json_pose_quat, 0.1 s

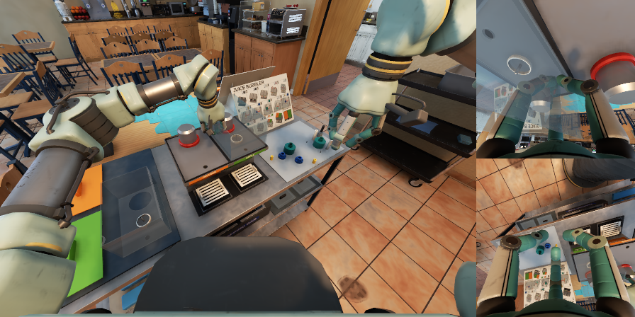R 410 -253 365, 0 0 -100, 27 96 0, 27, tips 0 -22 146, 19 11 147, -19 11 147. L 619 85 242, 31 -4 -95, -53 83 -20, 0, tips 0 10 146, 5 -3 145, -6 -4 146. Base. Camera 108 -1 615, 69 0 -72, 0 -100 0
{"right": {"position": [0.410, -0.253, 0.365], "rotation": [0.001, -0.136, -0.991, -0.001], "gripper": 0.027, "thumb": [0.000, -0.022, 0.146], "index": [0.019, 0.011, 0.147], "middle": [-0.019, 0.011, 0.147]}, "left": {"position": [0.619, 0.085, 0.242], "rotation": [0.143, -0.287, 0.945, -0.063], "gripper": 0.000, "thumb": [0.000, 0.010, 0.146], "index": [0.005, -0.003, 0.145], "middle": [-0.006, -0.004, 0.146]}, "base": [0.000, 0.000, 0.000]}

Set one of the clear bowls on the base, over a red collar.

{"right": {"position": [0.410, -0.252, 0.365], "rotation": [0.001, -0.136, -0.991, 0.000], "gripper": 0.028, "thumb": [0.000, -0.022, 0.147]}, "left": {"position": [0.618, 0.084, 0.242], "rotation": [0.142, -0.283, 0.946, -0.063], "thumb": [0.000, 0.011, 0.146], "index": [0.005, -0.002, 0.145], "middle": [-0.006, -0.003, 0.146]}}
